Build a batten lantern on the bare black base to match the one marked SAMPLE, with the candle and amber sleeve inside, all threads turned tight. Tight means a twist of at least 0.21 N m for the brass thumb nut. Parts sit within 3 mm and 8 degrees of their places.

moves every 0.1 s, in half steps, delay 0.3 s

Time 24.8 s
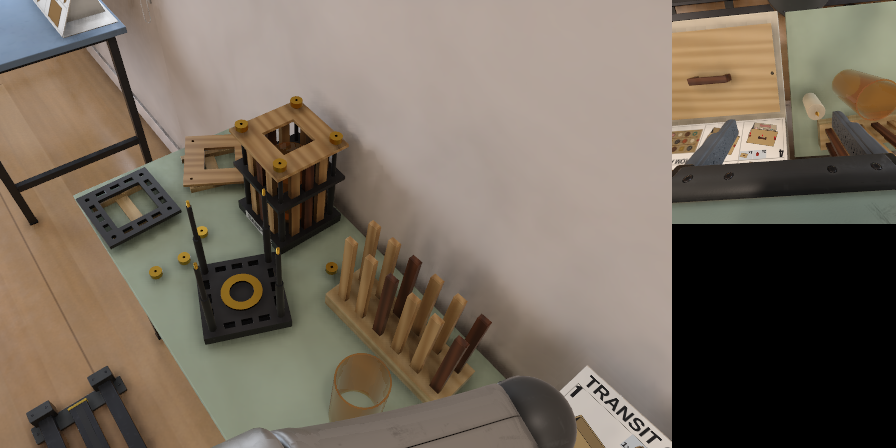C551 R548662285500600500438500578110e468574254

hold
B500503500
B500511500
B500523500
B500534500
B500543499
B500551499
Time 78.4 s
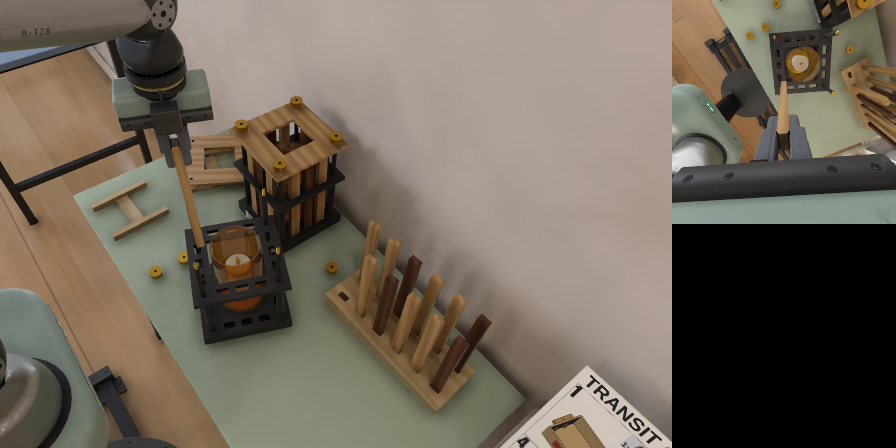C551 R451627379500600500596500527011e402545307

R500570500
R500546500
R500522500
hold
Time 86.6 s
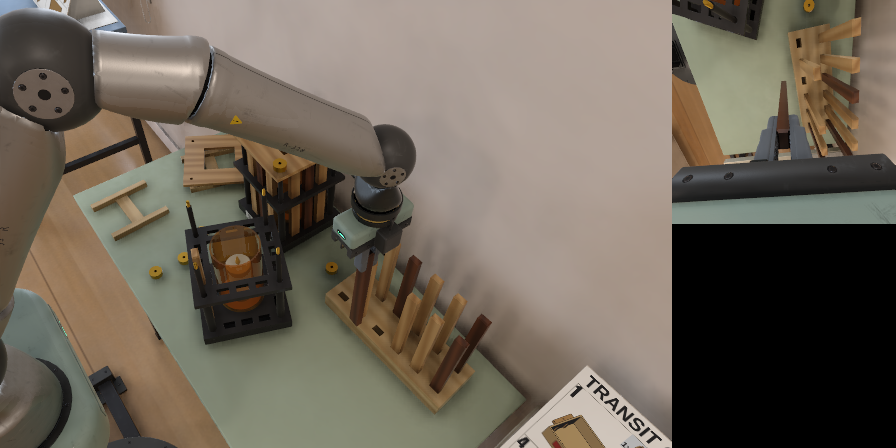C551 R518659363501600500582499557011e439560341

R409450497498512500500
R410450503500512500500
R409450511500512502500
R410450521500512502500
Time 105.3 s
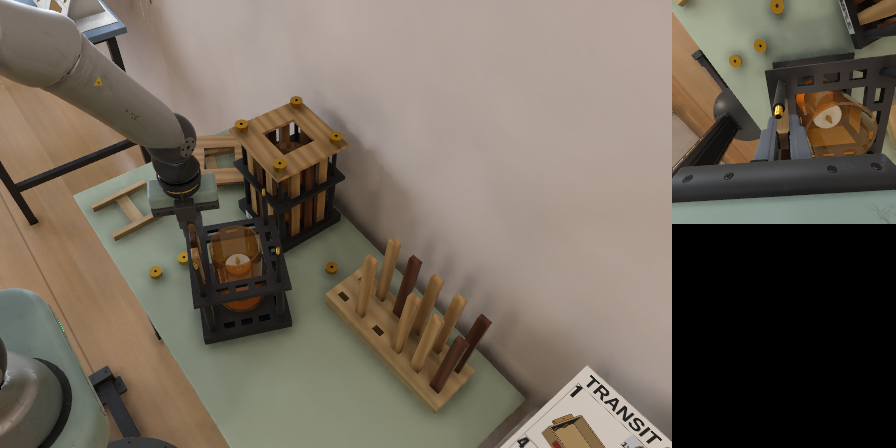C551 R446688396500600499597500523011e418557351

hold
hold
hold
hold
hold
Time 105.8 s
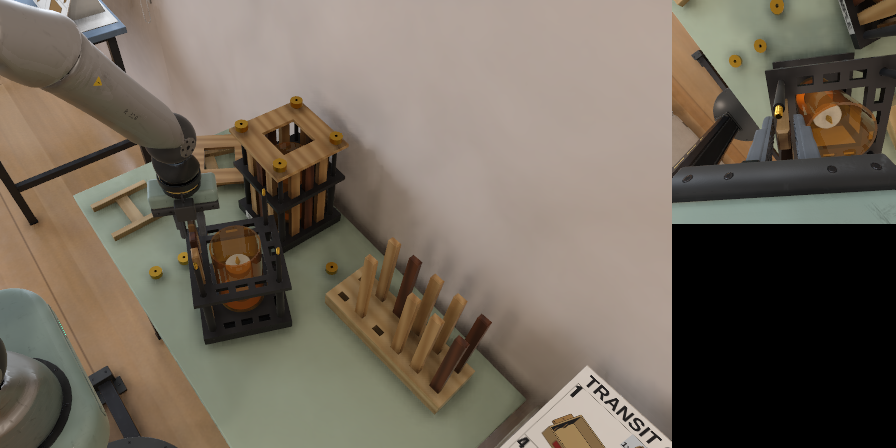C551 R446688396500600499597500523022e418557351

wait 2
R500496500
R500482500
R500462500
R498440498
R506430497500498500508
R521438495500496500500
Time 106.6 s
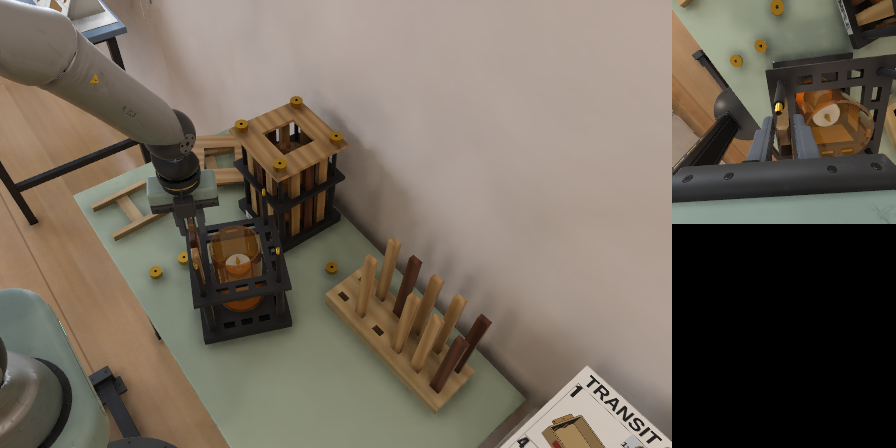C551 R446684396500600499597500523022e416555348

R544456494500492500500
R571472488500488500500
R590486483500486500500
R596494482498484500500
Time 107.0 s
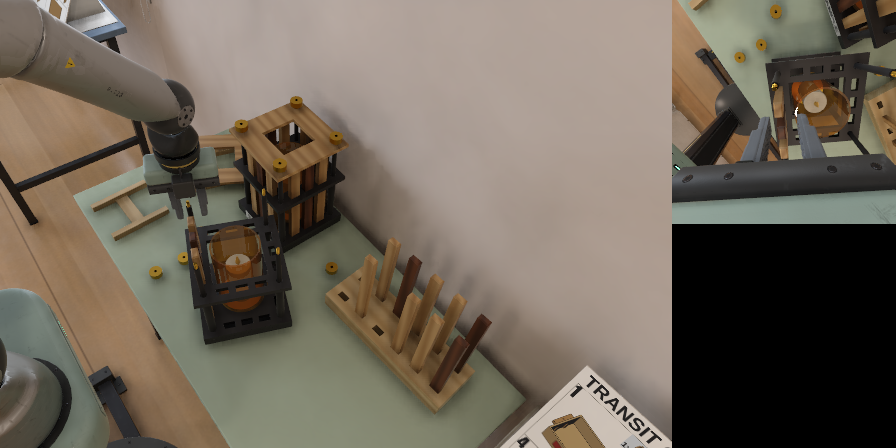C551 R451671395500600500596500527030e414551340

R597498484500482500500
R596498482500484500500
R596500482500484500500
R594504482500484500500
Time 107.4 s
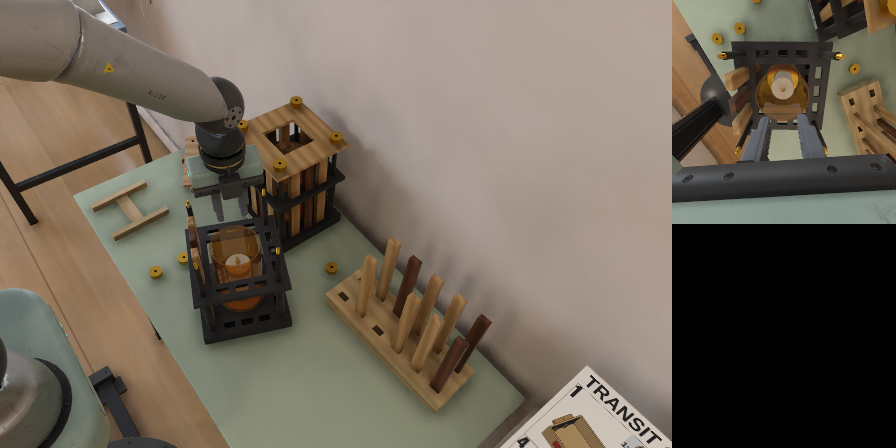C551 R471669391500600499592500538030e422553341

R596508482500484498500
R596512482502484498500
R594516482502484500500
R594518482500484500500
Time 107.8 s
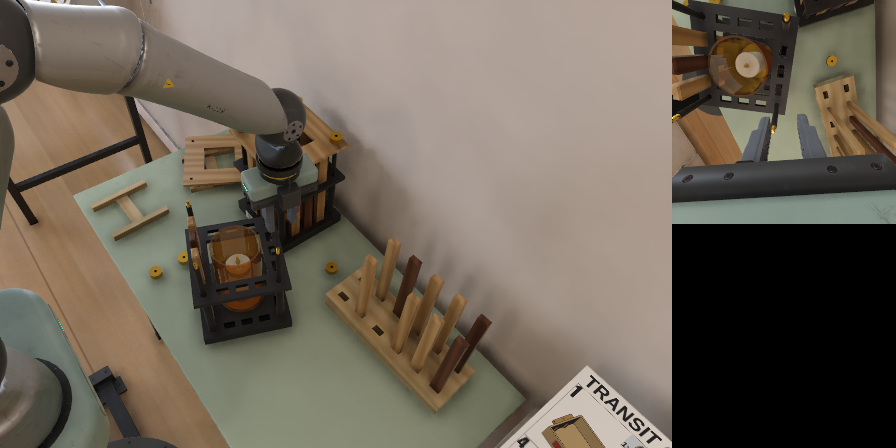C551 R493669387500600499587501550030e433558344

R592520482500484498500
R590522483500484498500
R581520484500486500500
R561516489502490500500
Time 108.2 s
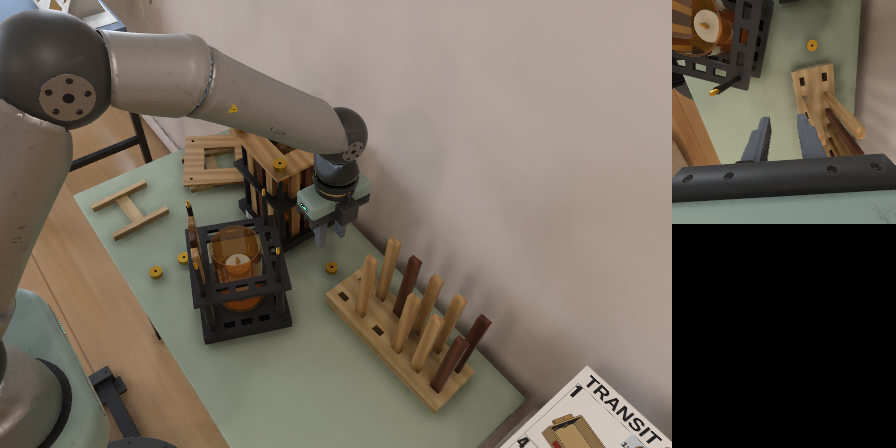C551 R514673383500600500580500560030e447566346

R538508494502494498500
R516502498
hold
R500500498500500500500
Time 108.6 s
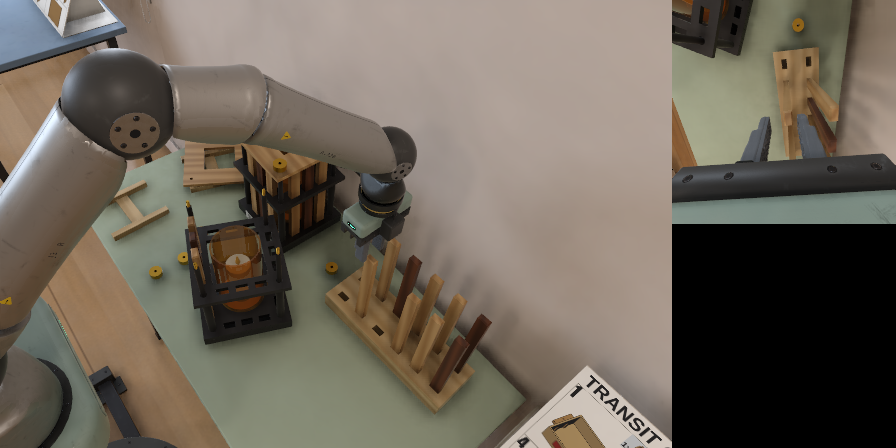C551 R528676380500600500575500567030e457574346

R498500500
R498508500
R498522500
R498536500
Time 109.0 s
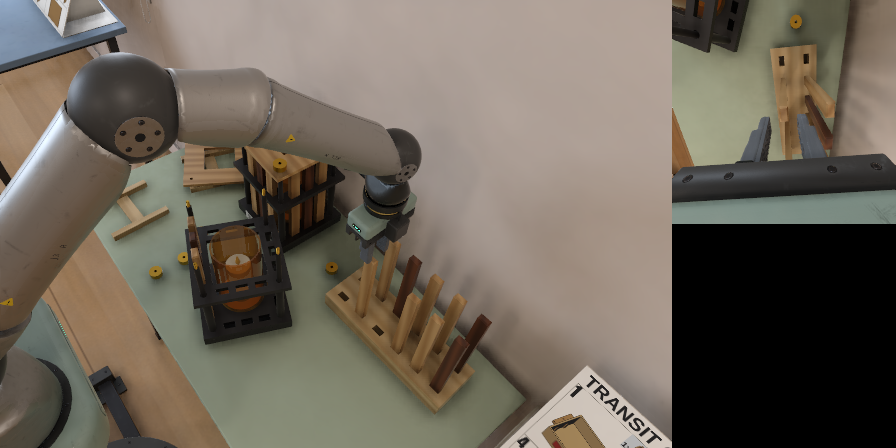C551 R528676380500600500574500567030e457574346

R498548500
R500550500
R500542500
R500526500
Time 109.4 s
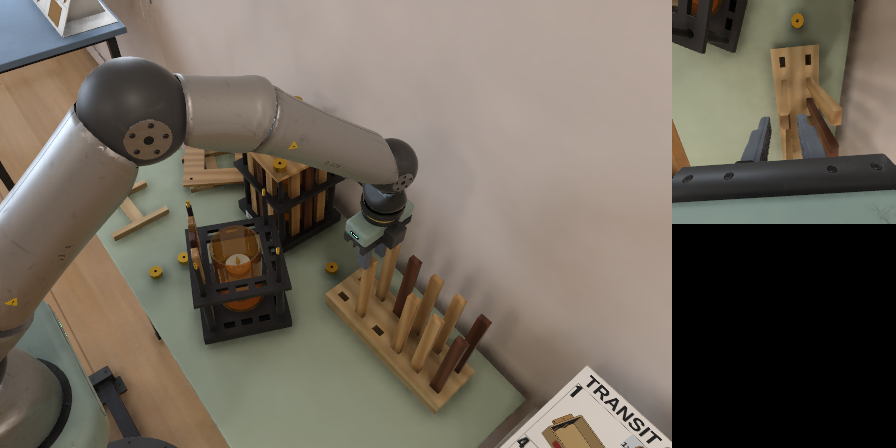C551 R528684380500600500574500567030e459577347

R500512500
hold
hold
R500498500500500500470
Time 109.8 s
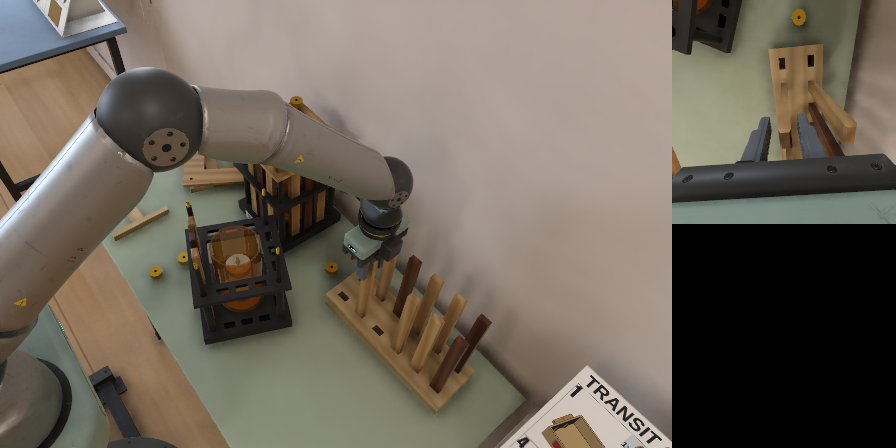C551 R528690380500600500574500567030e461579348

hold
hold
hold
hold
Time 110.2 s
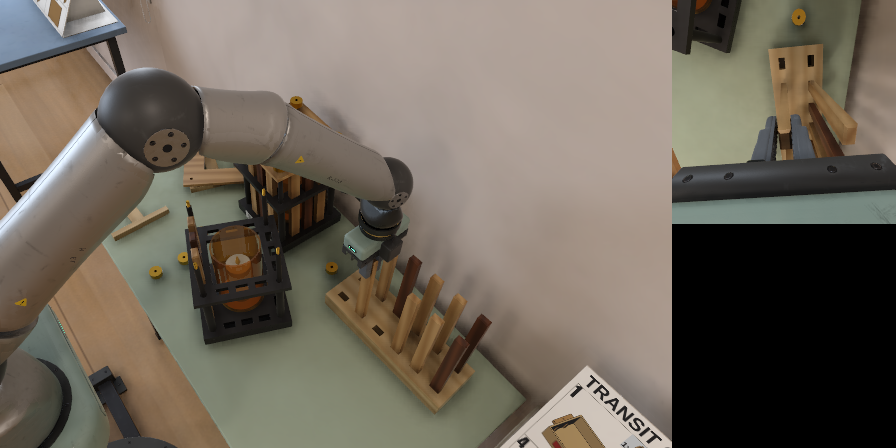C551 R528690380500600500574500567011e461579348

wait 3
R500492500
R500472500
R500450500
R498430500
R493418505500496500500e475466479
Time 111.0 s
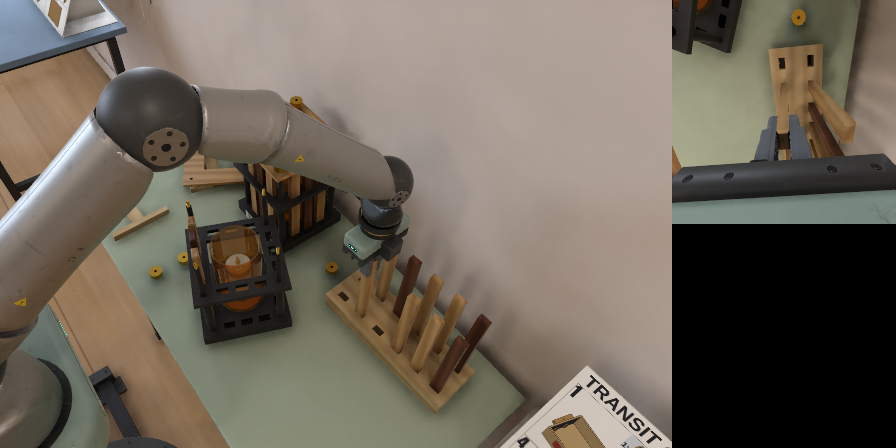C551 R528687380500600500574500567011e460578348

R476416514498486502500
R459420522498476502500
R442428531500470500500
R436432532500466500500
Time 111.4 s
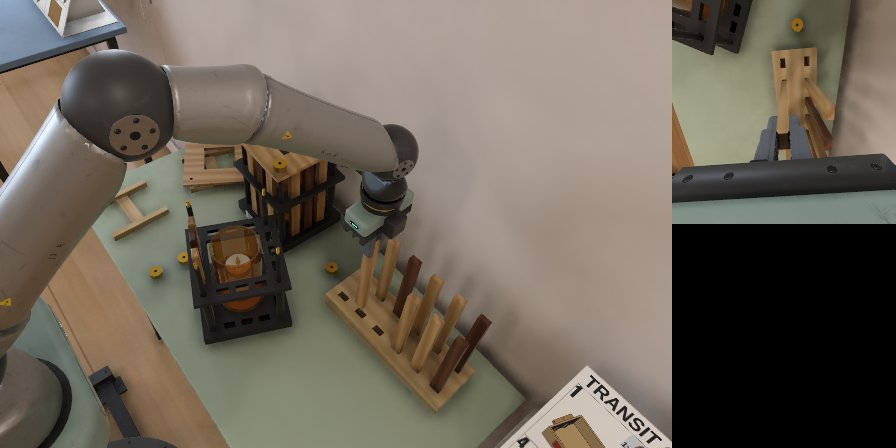C551 R526670381500600500571500570011e454571344

R434434534500464500500
R435436536500466500500
R434436534500466502500
R434434534500464502500
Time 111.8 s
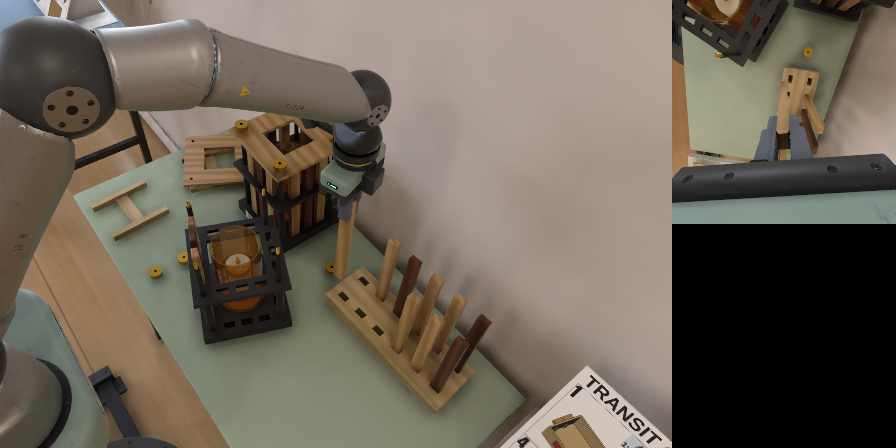C551 R512655389500600500551500586011e443562341

R434436534500464500500
R434436534498466500500
R436436534498466500500
R437436536500464502500
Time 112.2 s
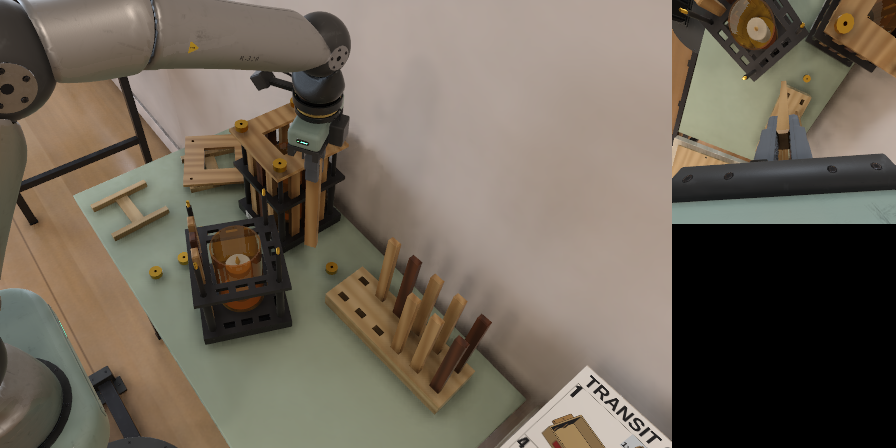C551 R495638397500600500522500597011e433556338

R435438536500464502500
R434446534500466500500
R438456531500468500500
R444474529500470500500
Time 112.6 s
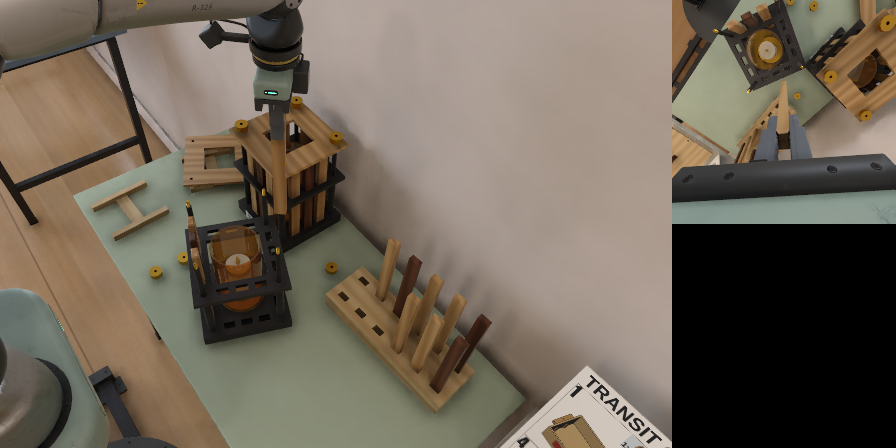C551 R483626404500600500498500600011e426553336

R459502522500476500500
R474534516500486502500
R489568506500494502500
R496590503
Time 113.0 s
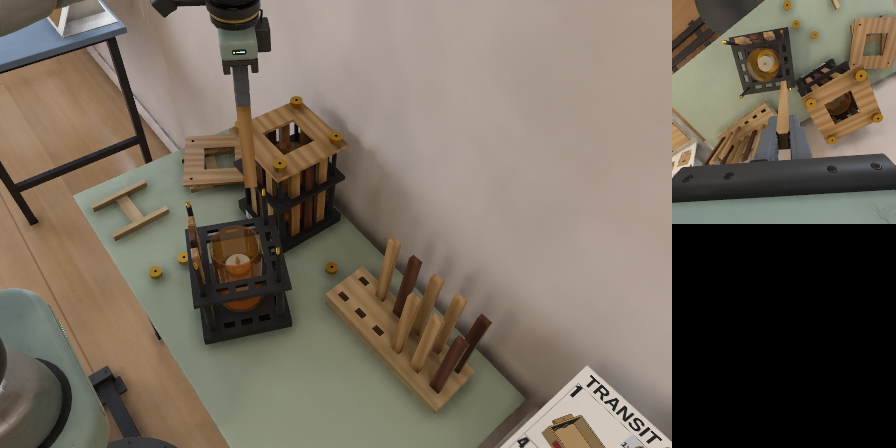C551 R471621411500600500476501597011e421551335

R500596500
R500588500
R500566500
R500542498
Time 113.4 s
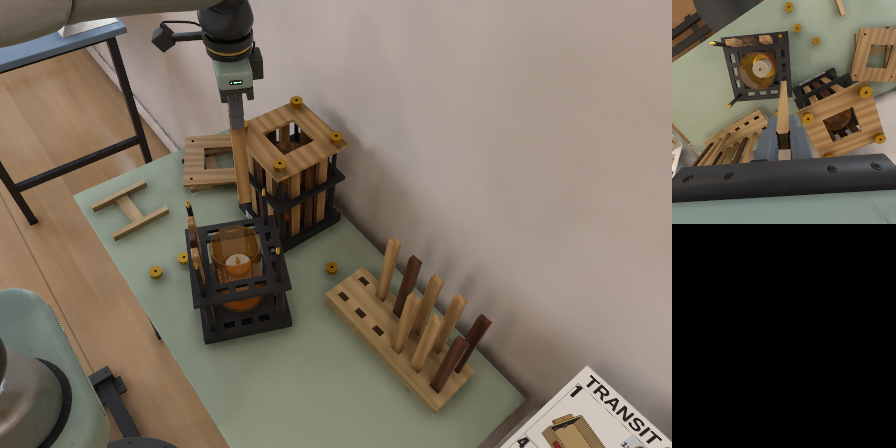C551 R469639411500600499474500596011e424553338

R500518498
hold
R500498500
hold
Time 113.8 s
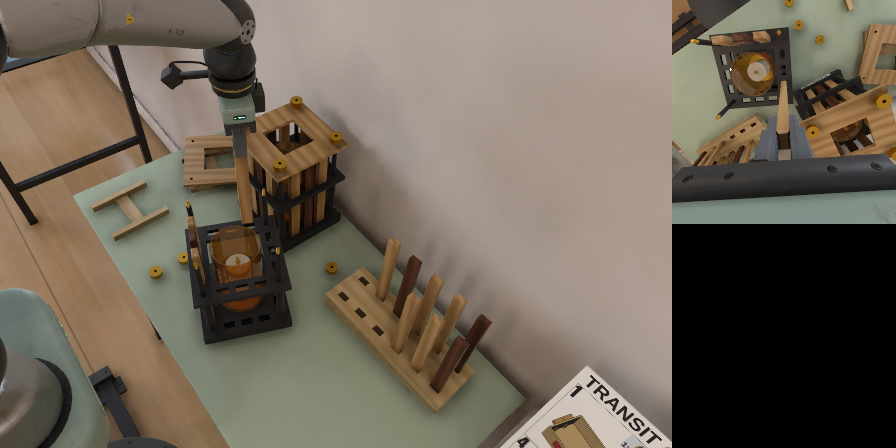C551 R469649411500600500474500596011e426554341

R502504502
R504514501500502500500
R505522503500504500500
R502526502
R500534500
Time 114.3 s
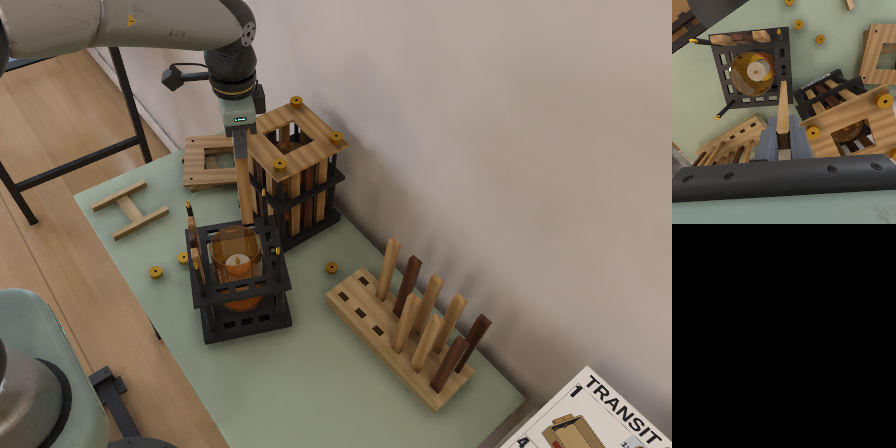C551 R469650411500600500474500597011e426555341

R500550500
R500566500
R500576500
R500580500
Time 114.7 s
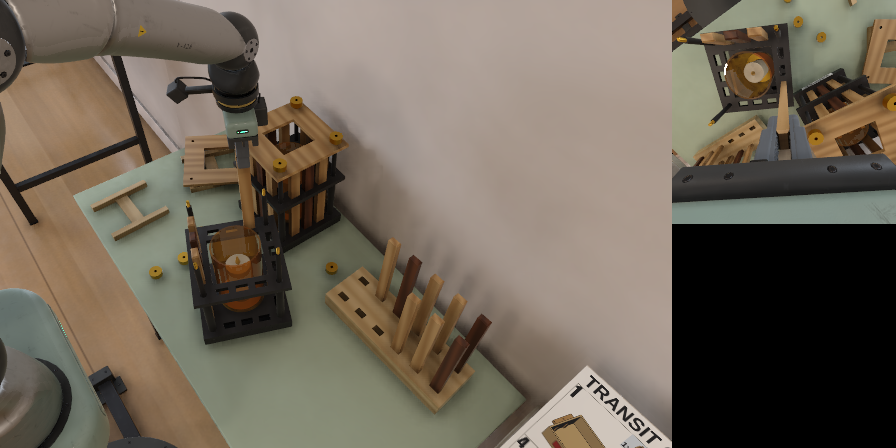C551 R470659412500600500475500597011e429557344

R500580500
R500574500
R500558500
R500542500
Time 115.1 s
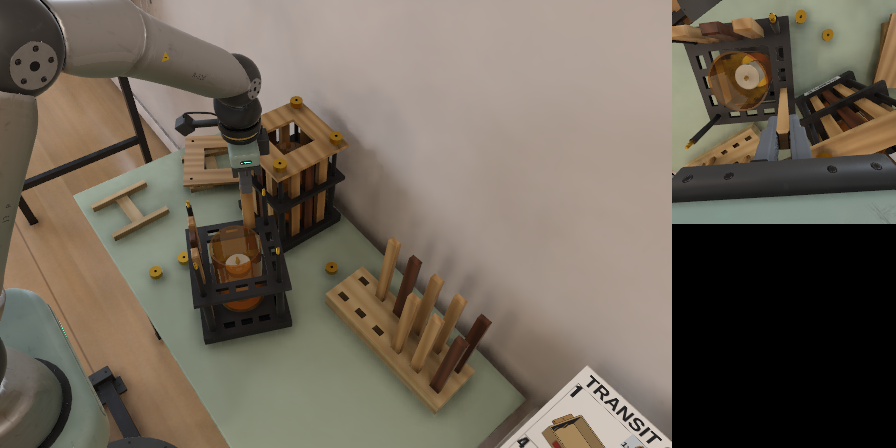C551 R470676412499600500475500597011e434562351

R500530500e516512510
R500520500500500500511
R500510500
hold
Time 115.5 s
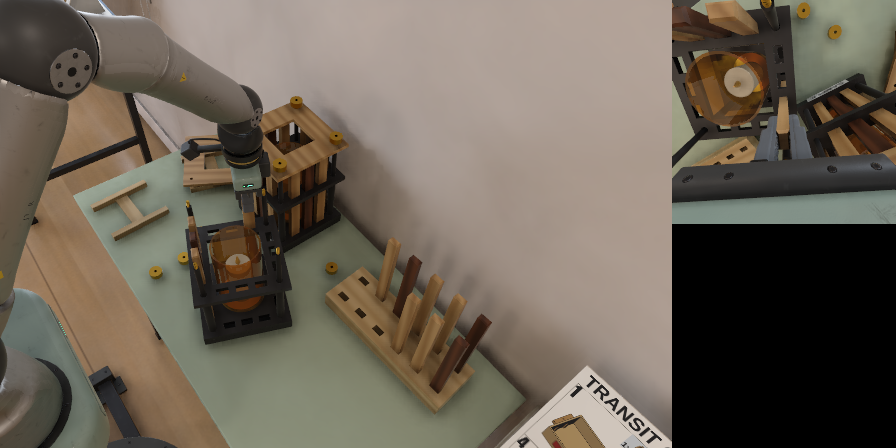C551 R470687412500600500475500597011e437566355

hold
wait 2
R500480500
R500458500
R500434500
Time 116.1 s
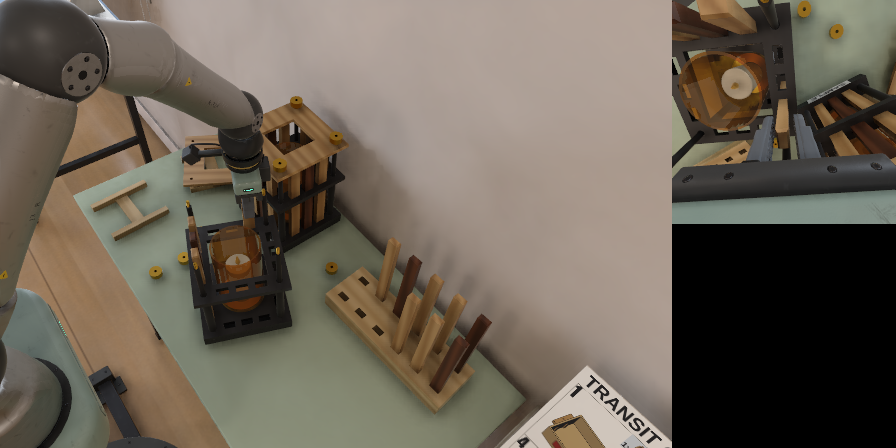C551 R470688412500600500475500597022e438566355

R504420499500502500508
R513428494500506500500
R529448488500512500500
R557474477500522500500
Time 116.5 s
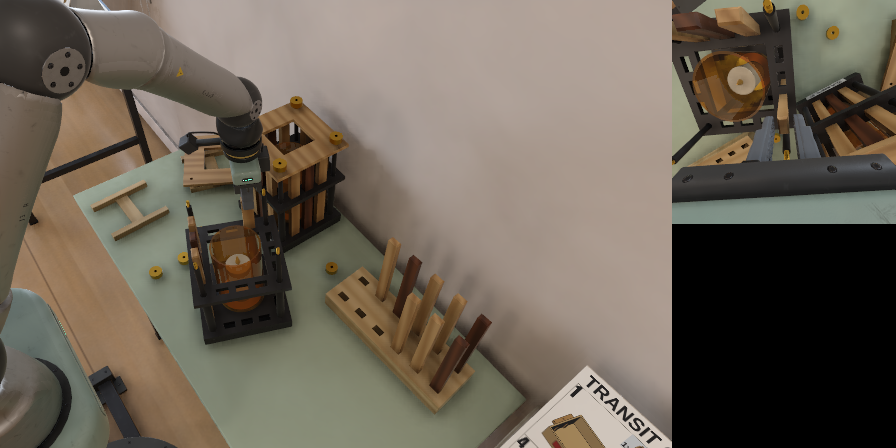C551 R470677412500600500476500597023e434561350

R580492470500532500500
R590506465500536500500
R590512465500536500500
R590514465500536500500
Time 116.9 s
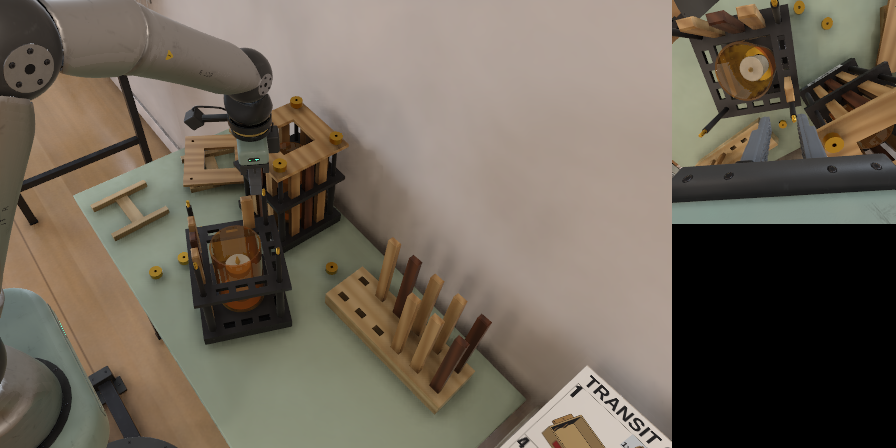C551 R479667408500600500489500599030e435560346

R592514464500536500500
R592512464500536500500
R592512464500536498500
R592514464500536498500
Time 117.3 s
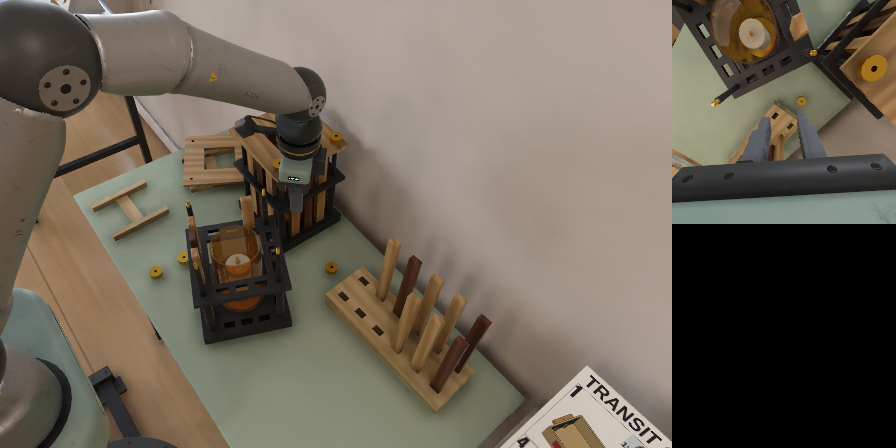C551 R499670400499600500517500599030e444565347

R590514465500536500500
R590514465500536500500
R590514465500536500500
R590512467500534498500
